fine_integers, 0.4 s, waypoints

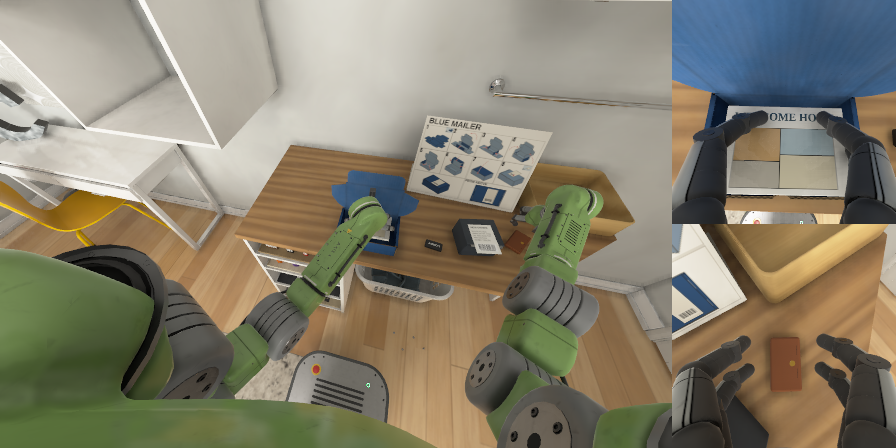R 690 -553 86, 41 -28 -87, -56 -83 0, 73, tips 18 -45 147, 18 44 146, -18 45 146, -18 -45 146. L 594 -11 95, 59 0 -81, 1 -100 0, 54, tips 18 44 149, 18 -26 145, -18 -80 143, -18 81 142. Base. Camera 104 -33 725, 57 17 -80, 24 -97 -3
68998,-55319,8582,27664,-8551,7391,7302,1847,-4460,14687,1842,4443,14635,-1842,4505,14641,-1842,-4459,14629,59383,-1073,9507,-29863,-135,-9746,5372,1807,4414,14903,1842,-2558,14512,-1842,-7975,14334,-1842,8130,14233,0,0,0

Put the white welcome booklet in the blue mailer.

69096,-55321,8488,27667,-8545,7380,7347,1847,-4467,14686,1842,4500,14585,-1842,4525,14588,-1842,-4488,14576,60222,-1074,4050,-29861,-134,-9797,5322,1804,4420,14901,1842,-2550,14517,-1842,-4999,15168,-1842,5179,15107,12,-4,3
